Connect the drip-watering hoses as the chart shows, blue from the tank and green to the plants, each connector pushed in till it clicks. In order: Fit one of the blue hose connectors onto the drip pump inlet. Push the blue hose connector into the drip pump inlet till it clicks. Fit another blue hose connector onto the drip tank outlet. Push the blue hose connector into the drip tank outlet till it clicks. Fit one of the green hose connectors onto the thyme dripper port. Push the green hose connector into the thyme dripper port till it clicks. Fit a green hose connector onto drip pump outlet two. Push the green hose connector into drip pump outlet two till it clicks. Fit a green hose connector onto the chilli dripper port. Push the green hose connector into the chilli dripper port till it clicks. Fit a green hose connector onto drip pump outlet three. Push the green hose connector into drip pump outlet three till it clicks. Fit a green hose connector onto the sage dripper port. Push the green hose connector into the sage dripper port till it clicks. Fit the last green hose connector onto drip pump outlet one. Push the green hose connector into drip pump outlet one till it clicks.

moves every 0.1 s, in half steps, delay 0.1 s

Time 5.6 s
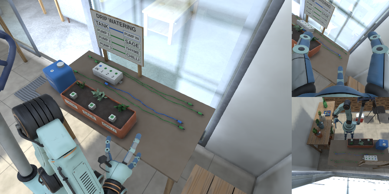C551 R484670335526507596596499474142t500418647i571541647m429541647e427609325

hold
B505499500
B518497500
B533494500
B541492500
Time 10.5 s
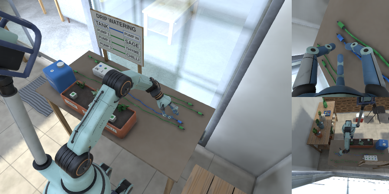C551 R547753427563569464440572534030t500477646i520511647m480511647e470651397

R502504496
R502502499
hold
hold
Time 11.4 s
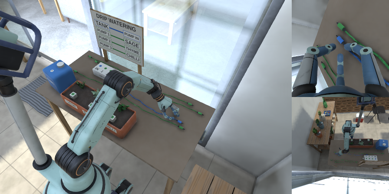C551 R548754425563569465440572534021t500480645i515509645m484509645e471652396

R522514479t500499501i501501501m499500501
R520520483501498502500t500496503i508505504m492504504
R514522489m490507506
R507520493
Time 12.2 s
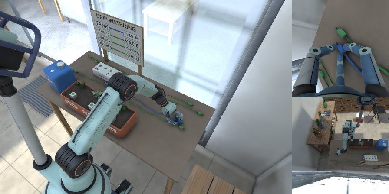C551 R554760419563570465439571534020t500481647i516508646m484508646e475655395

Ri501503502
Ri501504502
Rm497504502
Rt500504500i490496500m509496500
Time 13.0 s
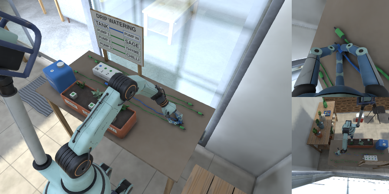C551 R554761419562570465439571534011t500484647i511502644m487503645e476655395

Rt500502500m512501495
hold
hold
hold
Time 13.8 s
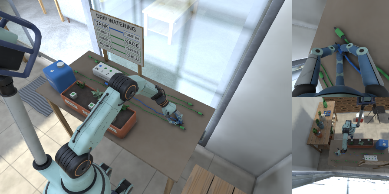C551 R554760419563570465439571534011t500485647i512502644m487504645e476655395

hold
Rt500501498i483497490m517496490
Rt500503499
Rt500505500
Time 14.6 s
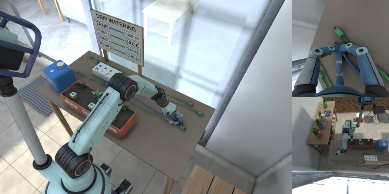C551 R554761419563570465439571534010t500484647i511500643m488502644e476655395

Rt500501499
R500498500t500501498
R500488500t500502498
R500476500t500503498
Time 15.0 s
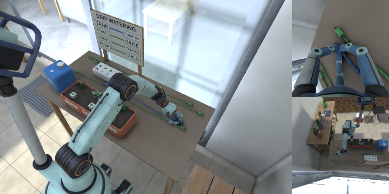C551 R554760419562570465439571534011t500484646i511500643m488502644e476655395

R500458500
R503442501502502499500
R506434501512512504500
R511434503524522508500
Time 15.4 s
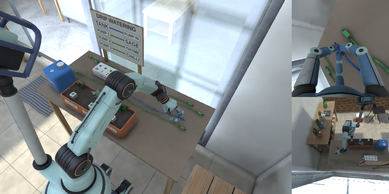C551 R554750419562571466439571536011t500484646i511500643m488502644e474650393

R513442501533530512500
R511452503541532512500
R508460502545532512500
R509464499547532511500
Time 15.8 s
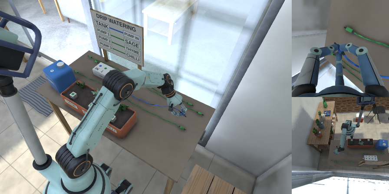C551 R556737420547585477447548570011t500484646i511500643m488502644e473640383

R509466499544532510500
R507468500543534509500
R507468503543536509500
R507468500541538510500
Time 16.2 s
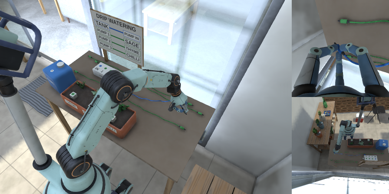C551 R557731420538592494463522590011t500484646i511500643m488502644e473635378

R507466500539540509500
R508464502538542512500
R508460502537540510500
R509452504538540507500
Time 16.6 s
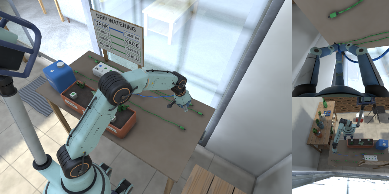C551 R559724421532594510493491599010t500484646i511500643m488502644e473631372

R513430509538536497500
R518408514538530488500
R520392521531520485500
R526378526525514484500
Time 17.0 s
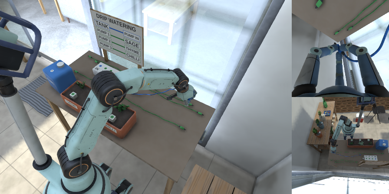C551 R562707424540587528516464592010t500484646i511500643m488502644e468625366

R526376531514508489500
R526374534505504497500
R521378534503500501500
R518384533
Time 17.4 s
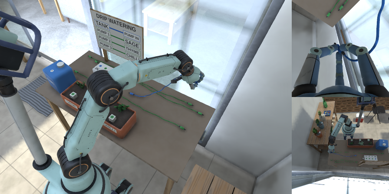C551 R568675432546582533518454587010t500484646i512500643m488502644e466624365

R514400529
R510420524500498500500
R508444516500496500500
R506464510
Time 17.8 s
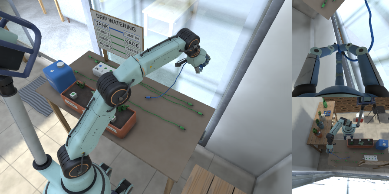C551 R570657437546582534517455587010t500484646i512500643m488502644e473631369

R503482505
hold
hold
R500500500
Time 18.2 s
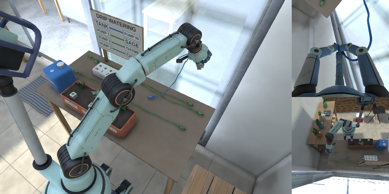C551 R571655438546582534517454587010t500484646i512500643m488502644e475632370

hold
hold
hold
hold
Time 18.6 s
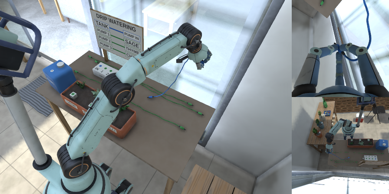C551 R571655438546582534517454587010t500484646i512500643m488502644e475632370

hold
hold
hold
hold
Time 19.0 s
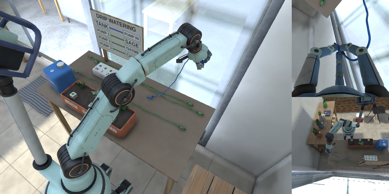C551 R571655438546582534517454587010t500484646i512500643m488502644e475632370

hold
hold
hold
hold
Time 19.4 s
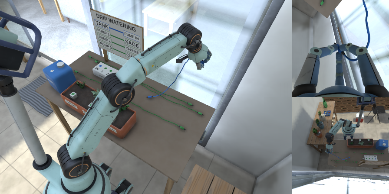C551 R571655438546582534517454587010t500484646i512500643m488502644e475632370

hold
hold
hold
hold
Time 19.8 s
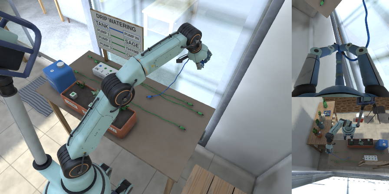C551 R571655438546582534517454587010t500484646i512500643m488502644e475632370

hold
hold
hold
hold
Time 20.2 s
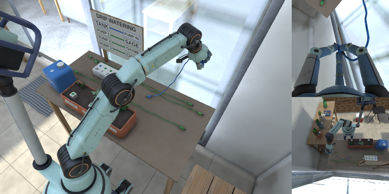C551 R571655438546582534517454587010t500484646i512500643m488502644e475632370

hold
hold
hold
hold
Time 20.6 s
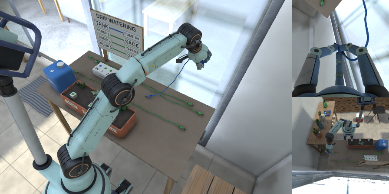C551 R571655438546582534517454587010t500484646i512500643m488502644e475632370

hold
hold
hold
hold
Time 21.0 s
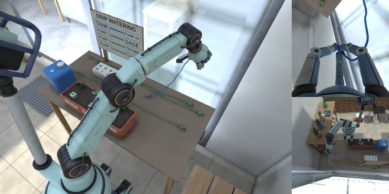C551 R571655438546582534517454587010t500484646i512500643m488502644e475632370

hold
hold
R463492502500498500500
R423486501501494502500
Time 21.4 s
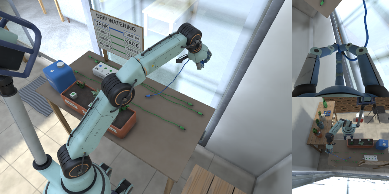C551 R568654438545582535516454587010t500484646i512500643m488502644e472629369

R388478502502494503500
R368478504501494506500
R361480511499494513500
R360484517496494517500
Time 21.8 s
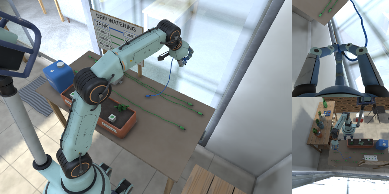C551 R541650439540584537514454588010t500484646i512500643m488502644e452616361

R359488527492494521500
R357492535488494526500
R358496541481496531500
R360500545475498532500
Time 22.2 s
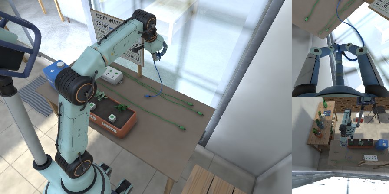C551 R509648445524592531518464592010t500484646i512500643m488502644e444614360

R359502550476498529500
R360504552480500524500
R360504555488504519500
R364504561494506513500
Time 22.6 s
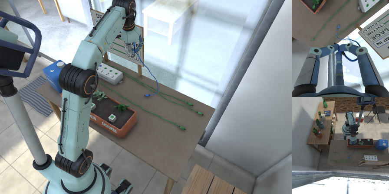C551 R482649454510598518523480595010t500484646i512500643m488502644e444617368

R369506570499508510500
R372510578501510509500
R375514580502512511500
R376520580504514510500
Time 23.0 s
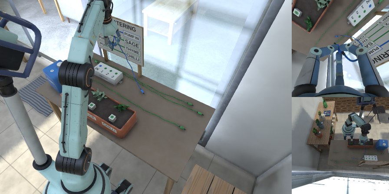C551 R450651472504599517532483593010t500484646i512500643m488502644e436623383

R377526579507516507500
R377532582511518510500
R381542581515522512500
R390556580519526512500
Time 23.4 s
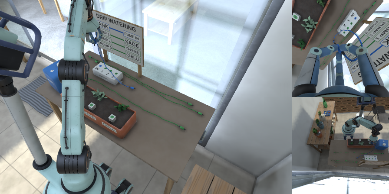C551 R427656487501598521544480588010t500484646i512500643m488502644e429631394

R414576585523526514500
R442592588526524515500
R466608592527524514500
R481616590527522514500
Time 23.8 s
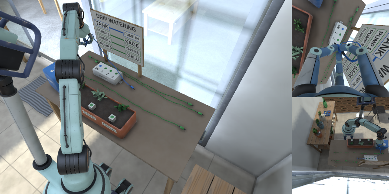C551 R410674506498593537562472574010t500484646i512500643m488502644e422636399

R490624582530520514500
R498628572528518511500
R504624563520508495500
R504620556511498476500
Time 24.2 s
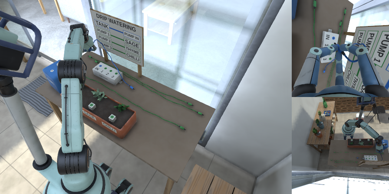C551 R407700523498584554573465558010t500484646i511500643m488502644e422641403

R505606546506488461500
R508584535504480453500
R508574528505478452500
R511570526505478455500
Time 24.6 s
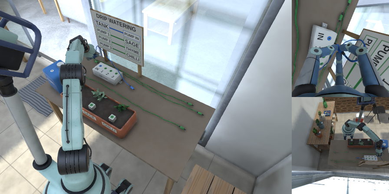C551 R409723533518579559550441564010t500484646i512500643m488502644e415657414

R512566523506482464500
R510558520506486475500
R508542514505490485500
R505526508502494492500
